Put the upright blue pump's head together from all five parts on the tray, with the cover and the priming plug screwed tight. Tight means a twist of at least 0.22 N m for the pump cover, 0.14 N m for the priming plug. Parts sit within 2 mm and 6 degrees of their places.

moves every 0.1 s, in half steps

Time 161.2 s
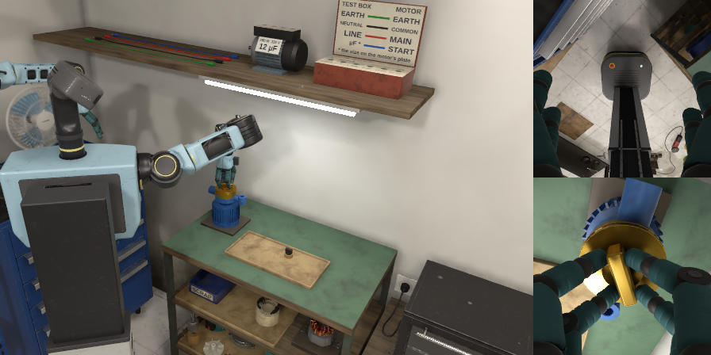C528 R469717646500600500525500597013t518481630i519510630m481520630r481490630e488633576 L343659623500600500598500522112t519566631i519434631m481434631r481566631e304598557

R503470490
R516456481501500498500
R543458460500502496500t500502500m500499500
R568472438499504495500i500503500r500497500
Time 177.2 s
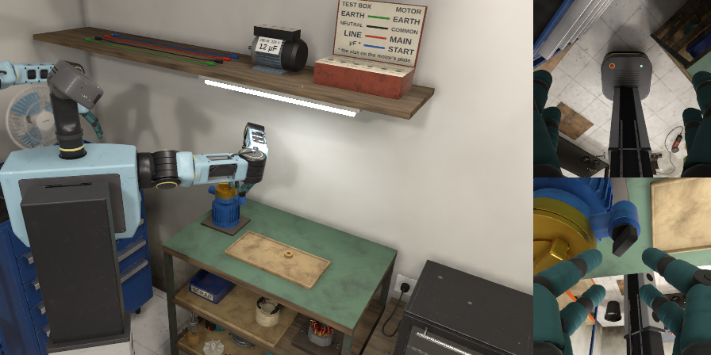C528 R484714634480594473581501441032t518476631i519524631m481524631r481476631e493660571 L343659623500600500598500522112t519566631i519434631m481434631r481566631e304598557

R511496490498350499500
R512496491498350499500
R513498494498350499500
R513498498498350499500
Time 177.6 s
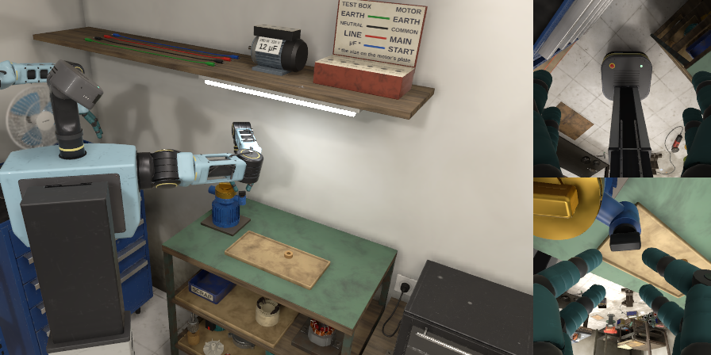C528 R487713633507594467598500522032t518476631i519524631m481524631r481477631e491662574 L343659623500600500598500522112t519566631i519434631m481434631r481566631e304598557

R512498503498350499500
R511498504500350500500
R509498508499350502500
R507498509499352502500
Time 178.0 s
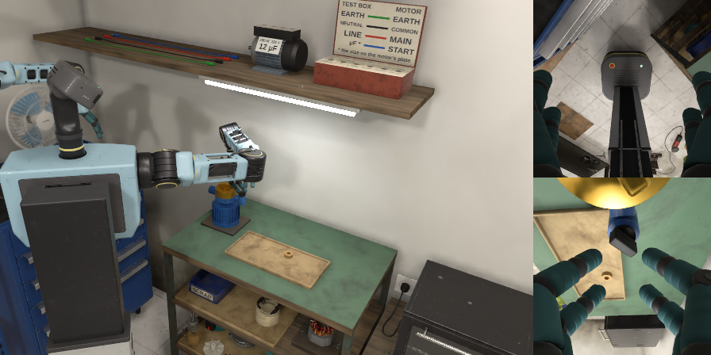C528 R489713634530594484548500588032t518476631i519524631m481524631r481477631e494659570 L343659623500600500598500522112t519566631i519434631m481434631r481566631e304598557

R503498511500352500500
R500498512500350500500
R497498512500350500500
R494498510500350500500
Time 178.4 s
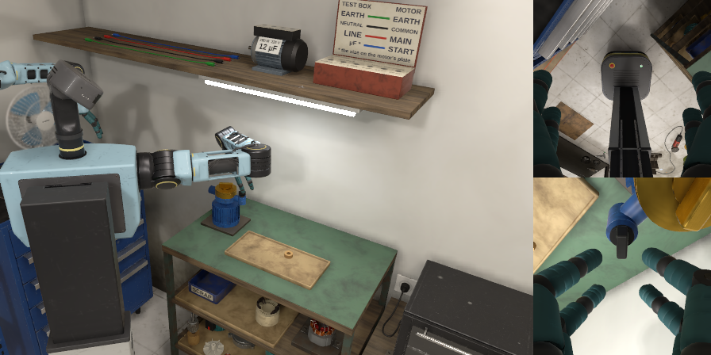C528 R490714638532594511467500594032t518476631i519524631m481524631r481477631e498651561 L343659623500600500598500522112t519566631i519434631m481434631r481566631e304598557

R492496509500352500500e514442438
R489496507499350502500
R487496506501350503500
R486496503501352503500
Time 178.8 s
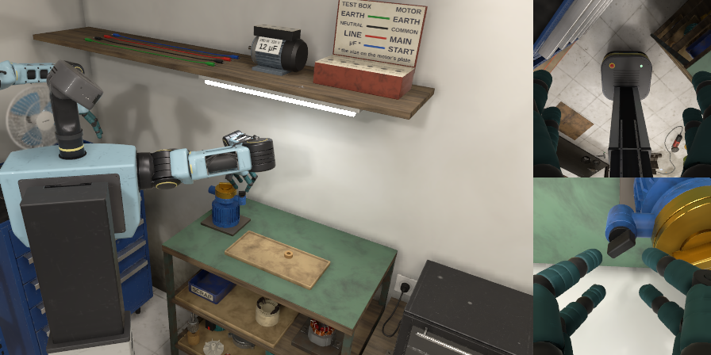C528 R487714639513594531407501537032t518476631i519524631m481524631r481477631e500642552 L343659623500600500598500522112t519566631i519434631m481434631r481566631e304598557

R487496502502352501500
R486496501503352502500
R485496498503350502500
R484496495503350502500
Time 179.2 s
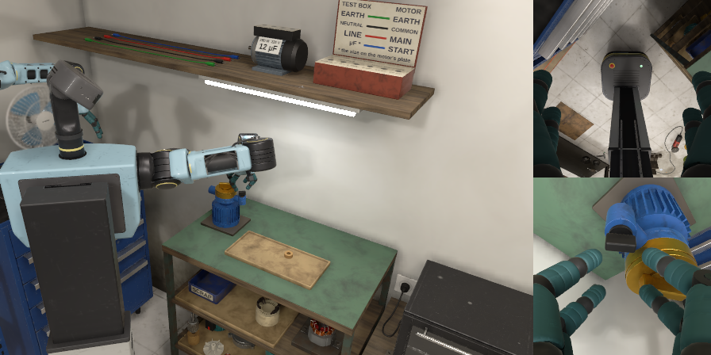C528 R485714640489594531406500466032t518476631i519524631m481524631r481477631e500640549 L343659623500600500598500522112t519566631i519434631m481434631r481566631e304598557

R486500492502350501500
R486508489501356503500
R488522488501376503500
R491528488501406503500
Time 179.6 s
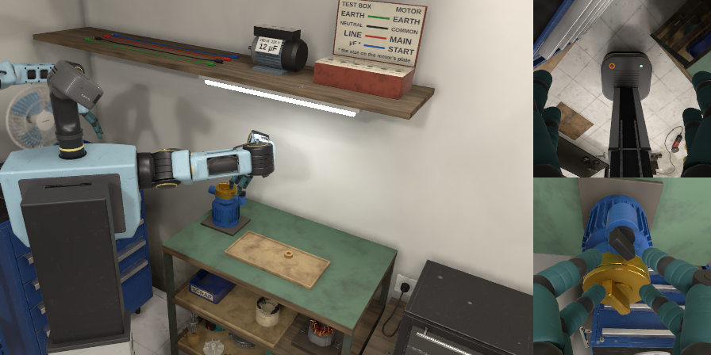C528 R483716638468594511465499406032t518476631i519524631m481524631r481477631e499646556 L343659623500600500598500522112t519566631i519434631m481434631r481566631e304598557

R495522490502442501500
hold
hold
hold
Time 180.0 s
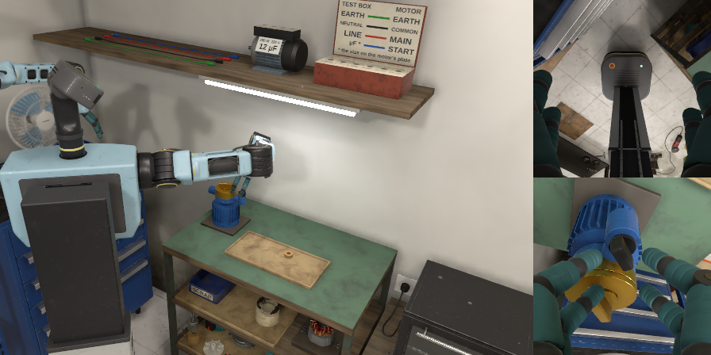C528 R482718637466594506483500402032t518476631i519524631m481524631r481475631e499649559 L343659623500600500598500522112t519566631i519434631m481434631r481566631e304598557

R497500498
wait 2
R497500498500502500500t500504500i500496500m500497500r500504500
R497498498500504500500t500505500i500494500m500496500r500505500
R497498498500506500500t500505500m500496500r500505500
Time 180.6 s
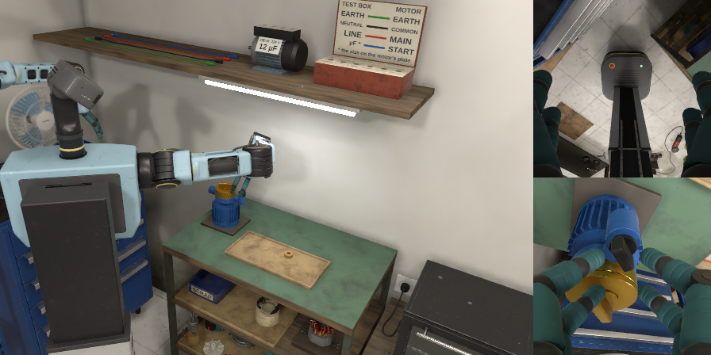C528 R482718637466594506482500402026t518479631i519521631m481522631r481477631e499649559 L343659623500600500598500522112t519566631i519434631m481434631r481566631e304598557

R497498498500506500500t500505500i500494500m500496500r500506500
R498498496500506500500t500505500i500494500m500496500r500506500
R498498496500506500500t500505500i500494500m500496500r500506499
R498498496501506498500t500505500i500494500m500496500r500507499
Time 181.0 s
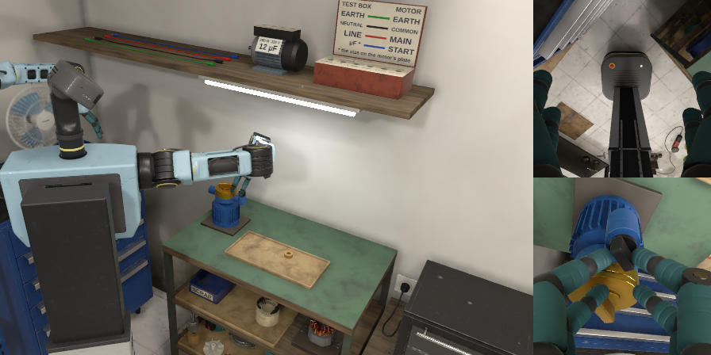C528 R482718637466594507478500402013t518485631i519515631m481517631r481480632e499649558 L343659623500600500598500522112t519566631i519434631m481434631r481566631e304598557

R497498498501510498500t500505500i500499500m500496500r500507499
R499498502501530498500t500505500m500496501r500506500
R501498503500556500500t501500500m500496500r500505500
R504498505500590500500m500495500r500505500
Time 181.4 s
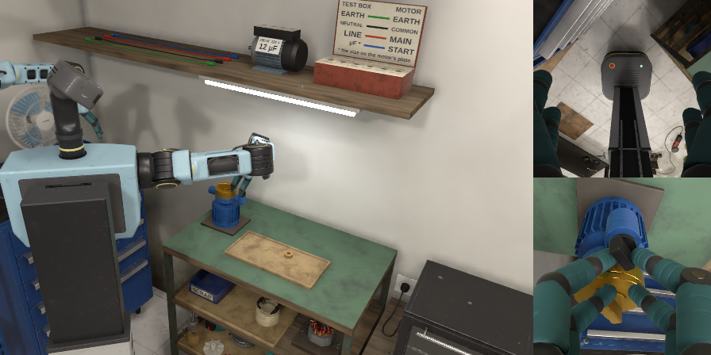C528 R482718638468594511469500405010t518489632i519515632m481513631r481487631e499647557 L343659623500600500598500522112t519566631i519434631m481434631r481566631e304598557

R507498504500618500500m500495500r500505500
R509498505500636500500m500495500r500505500
R511498504502644501500t500501499m500495500r500505500e502476473
R513498501502646501500t500505498i500493498m500496498r500504498
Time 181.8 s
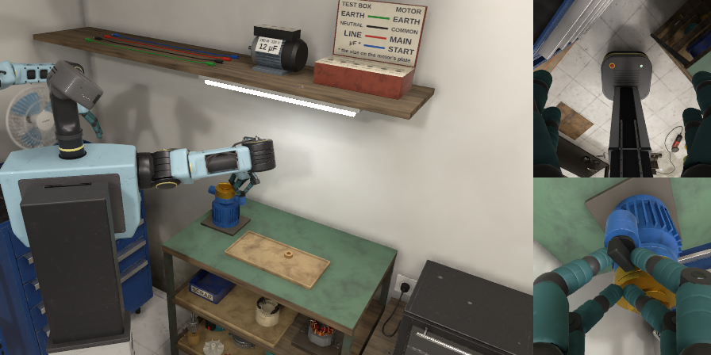C528 R484718640484594529412500452012t519486632i519515632m481507631r481493631e500641551 L342659623500600500598500522112t519566631i519434631m481434631r481566631e304598557

R513498498502648501500t500511496i500485494m500488494r500512494
R512498496503648499500t500516493i500478490m500481489r500519489
R511498493501648498500t500516492i500478489m500480488r500520488
R509496489501650498500
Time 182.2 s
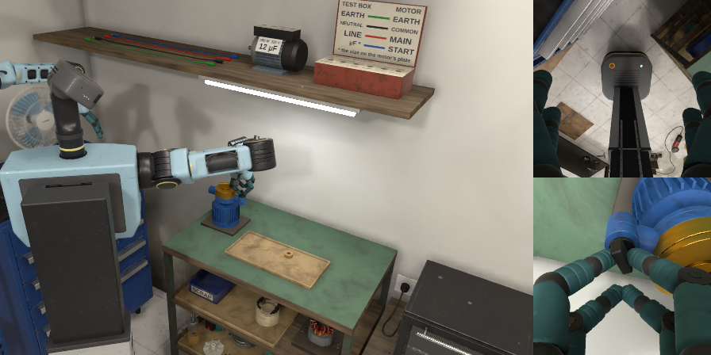C528 R488718640510594532405500531006t518489631i519511631m481505630r481495630e500641552 L343659623500600500598500522112t519566631i519434631m481434631r481566631e304598557

R508496486501650498500t500515493
R507496485502650497500
R503496483500650496500
R500496481499650497500
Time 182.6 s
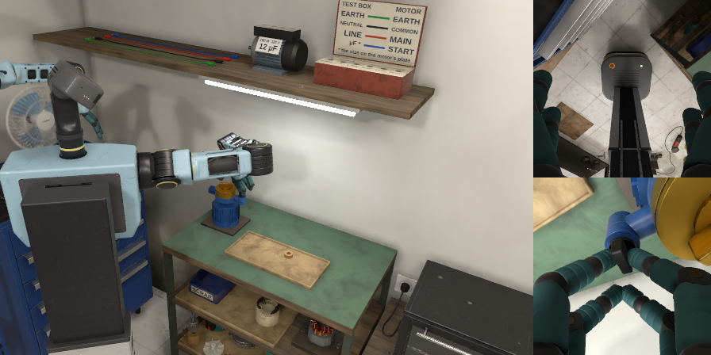C528 R490718638531594514460500592006t518489630i519511631m481505630r481495630e498649560 L343659623500600500598500522112t519566631i519434631m481434631r481566631e304598557

R497496482499650497500
R492496481498648499500
R490496482498648499500
R487496483498648499500
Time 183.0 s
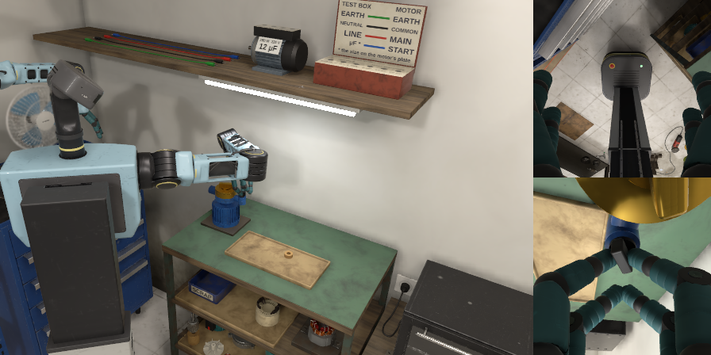C528 R490718635531594486541500591006t518489631i519511631m481505630r481495630e494658569 L343659623500600500598500522112t519566631i519434631m481434631r481566631e304598557

R483496485498648499500
R481496489498648499500e478520533
R480496490498648499500
R480496495498648499500
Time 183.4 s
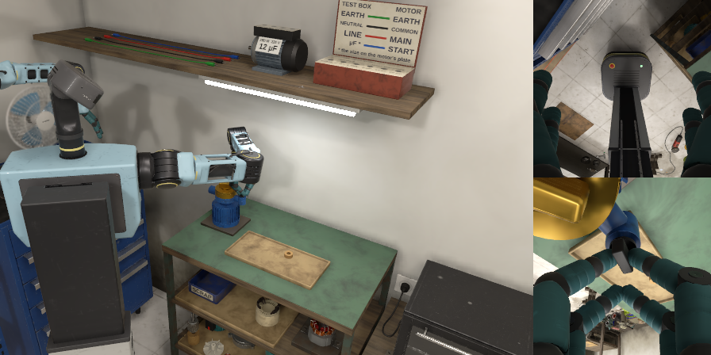C528 R487718633511594468595500531006t518490630i519512631m481505630r481495630e491662574 L343659623500600500598500522112t519566631i519434631m481434631r481566631e304598557

R480496498500648500500
R481496500500648500500t500513494i499477488
R484496504500648500500
R484496507500648500500
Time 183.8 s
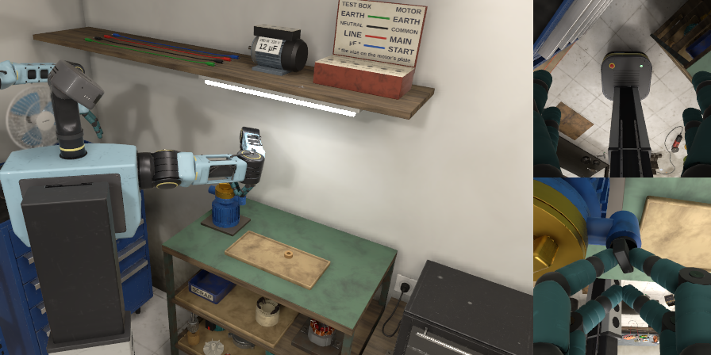C528 R485719633486594469591500459006t518491630i519512631m481505630r481495630e492662573 L343659623500600500598500522112t519566631i519434631m481434631r481566631e304598557

R488496509500644500500
R490496508500628500500
R492496505499604502500
R493496503499566502500
